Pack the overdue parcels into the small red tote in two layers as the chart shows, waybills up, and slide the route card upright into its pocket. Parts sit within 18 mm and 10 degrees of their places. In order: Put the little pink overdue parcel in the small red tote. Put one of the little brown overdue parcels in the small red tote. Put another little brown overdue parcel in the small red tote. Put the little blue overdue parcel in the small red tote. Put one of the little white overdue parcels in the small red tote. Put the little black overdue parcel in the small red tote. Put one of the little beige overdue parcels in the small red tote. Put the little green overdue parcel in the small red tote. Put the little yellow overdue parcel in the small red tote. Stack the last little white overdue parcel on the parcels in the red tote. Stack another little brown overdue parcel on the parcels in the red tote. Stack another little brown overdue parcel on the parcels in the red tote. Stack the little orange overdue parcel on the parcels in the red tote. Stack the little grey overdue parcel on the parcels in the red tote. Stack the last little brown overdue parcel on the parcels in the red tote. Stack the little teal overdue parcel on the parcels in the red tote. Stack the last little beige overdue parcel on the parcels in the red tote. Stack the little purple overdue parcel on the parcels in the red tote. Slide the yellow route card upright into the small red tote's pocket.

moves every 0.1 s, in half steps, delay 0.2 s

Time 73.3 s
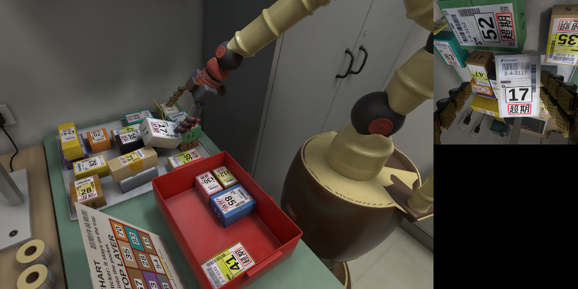C541 R469628432440580503539532414104e588507403

R493500470498498500500
R486504465
R480510467496496500500
R479518479
R480520491498498502479
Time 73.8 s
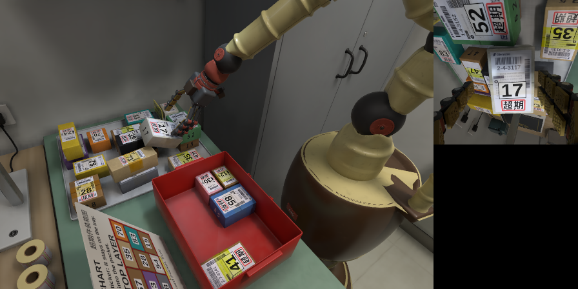C541 R467628427440580502539532414095e587507402

R484520499
R488516501
R494508500
hold
hold
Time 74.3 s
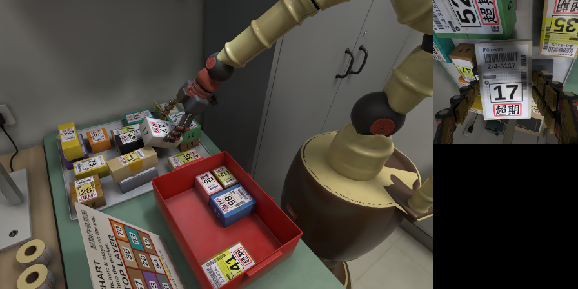C541 R462634424440580500540531414080e582512403

R500482498500500500493
R500460498
R500434500500500500504
R506426498
R510424490500500496500
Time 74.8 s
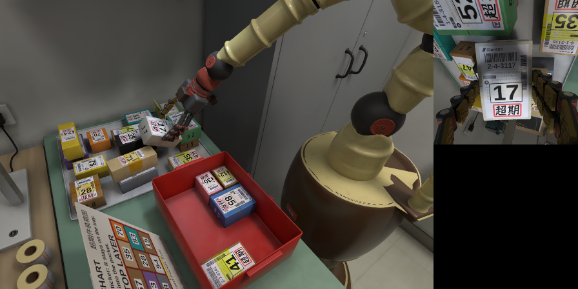C541 R461631424439579501540531414080e582510403

R513432475500500490500
R520450451499502480500
R529470431499502474500
R536486420499502468500
R540492416499500468500
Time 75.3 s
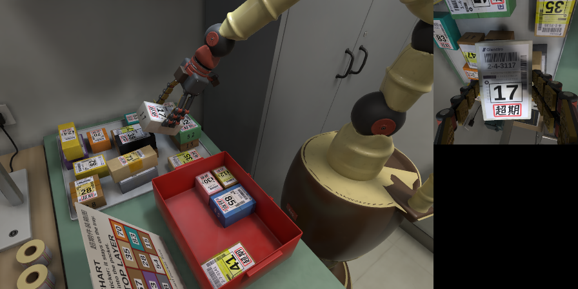C541 R464615419445584500542528414080e585496401

R538494418498500466500
R538498418498500466500
R538498416498498466500
R540500414498496466500
R542500410499496468500
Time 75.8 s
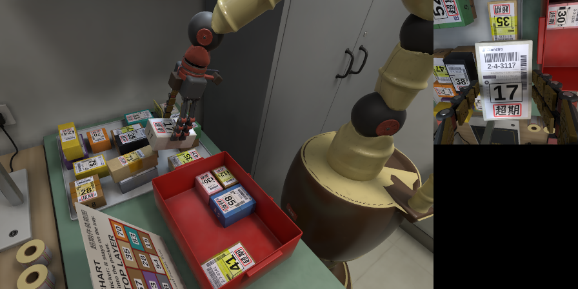C541 R473613399471596501547515413080e583493396

R542504408499498472500
R542508408499498478500
R542510408499498484500
R542514408
R542516408498498496500
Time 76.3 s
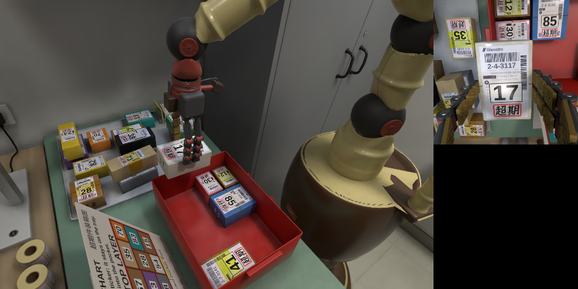C541 R482615377496600501551503414080e576494389

R542518410
R540518412
R538520418
R535516426
R526512445
